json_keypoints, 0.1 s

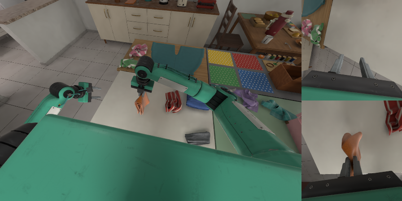R 450 142 1011, 1 15 -99, -1 -99 -15, 9. L 435 436 962, 58 -19 -79, -81 -10 -57, 46. Base. Head 12 58. Camera 121 17 1502, 52 11 -85, 21 -98 0
{"right": {"points": [448.9, 125.0, 1129.2, 450.0, 156.7, 1012.6, 449.6, 128.1, 1008.4]}, "left": {"points": [365.0, 459.0, 1056.5, 407.7, 432.5, 942.7, 461.4, 438.8, 980.4]}, "base": [0.0, 0.0, 0.000], "head": [0.208, 1.013]}

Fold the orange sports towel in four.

{"right": {"points": [430.1, 102.0, 1130.6, 431.0, 133.7, 1014.2, 430.7, 109.3, 1010.2]}, "left": {"points": [364.8, 459.0, 1056.4, 407.5, 432.6, 942.5, 461.2, 438.9, 980.3]}, "base": [-0.1, 0.0, 0.000]}
